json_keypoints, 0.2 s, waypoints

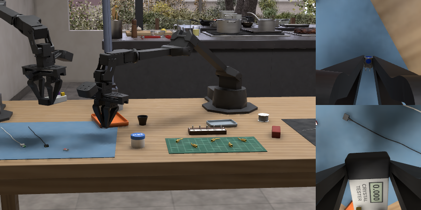R 364 -208 124, -3 7 -100, -68 -74 -3, 41. L 366 -37 40, 2 -7 -100, 67 74 -4, 10. Camera 1689 -90 413, -96 16 -23, 16 99 0
{"right": {"points": [367.5, -215.7, 244.1, 384.9, -185.4, 125.3, 343.7, -230.2, 123.4]}, "left": {"points": [363.6, -29.3, 159.2, 376.2, -26.3, 39.0, 356.2, -48.6, 40.1]}}

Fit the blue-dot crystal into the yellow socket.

{"right": {"points": [369.8, -204.9, 244.1, 385.1, -177.2, 124.9, 346.6, -219.0, 123.8]}, "left": {"points": [371.4, -19.8, 178.1, 373.9, -25.9, 57.5, 358.4, -49.2, 61.6]}}
